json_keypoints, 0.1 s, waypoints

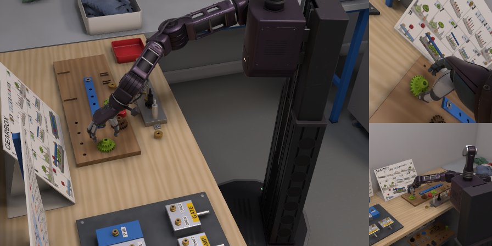R 575 193 69, 0 0 -100, 96 29 0, 55, tips 13 5 105, 20 73 105, 6 73 106, -8 34 55, -18 33 50. Base. Camera 362 1374 1131, -3 -76 -65, -100 1 3
{"arm": {"points": [575.3, 193.2, 188.7, 539.2, 182.0, 68.7, 611.2, 204.1, 68.7], "thumb": [12.5, 5.2, 104.5], "index": [20.1, 73.1, 105.2], "middle": [5.5, 73.3, 105.5], "ring": [-8.1, 33.7, 55.4], "little": [-17.8, 32.6, 49.7]}, "base": [0.0, 0.0, 0.000]}

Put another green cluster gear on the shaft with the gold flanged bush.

{"arm": {"points": [574.5, 193.0, 178.1, 541.6, 182.4, 58.1, 608.1, 202.2, 58.2], "thumb": [12.5, 10.2, 104.5], "index": [20.1, 68.1, 105.2], "middle": [5.5, 68.3, 105.5], "ring": [-8.2, 34.5, 53.8], "little": [-17.3, 32.5, 49.7]}, "base": [-0.2, 0.1, 0.000]}
